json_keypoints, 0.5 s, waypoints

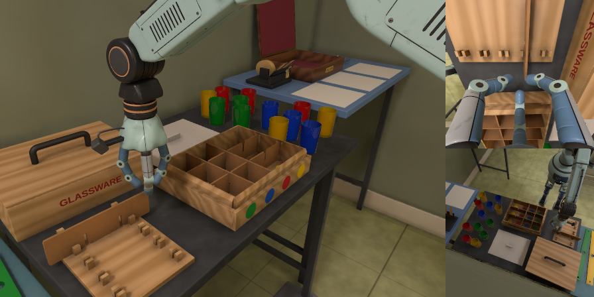R 609 116 96, 0 1 -100, 89 -45 0, 26, tips 0 -21 147, 18 10 147, -18 11 147. Base. Camera 90 420 482, 63 -63 -46, -70 -72 3
{"arm": {"points": [608.9, 115.5, 216.0, 588.2, 126.5, 96.1, 629.1, 105.8, 95.9], "thumb": [0.0, -21.1, 146.7], "index": [17.8, 10.2, 146.8], "middle": [-18.1, 10.8, 146.7]}, "base": [0.0, 0.0, 0.000]}

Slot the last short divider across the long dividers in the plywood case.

{"arm": {"points": [620.1, 213.6, 212.3, 596.8, 212.6, 92.3, 642.8, 215.0, 92.2], "thumb": [0.0, -21.0, 147.1], "index": [18.1, 10.3, 147.0], "middle": [-18.3, 10.8, 146.7]}}
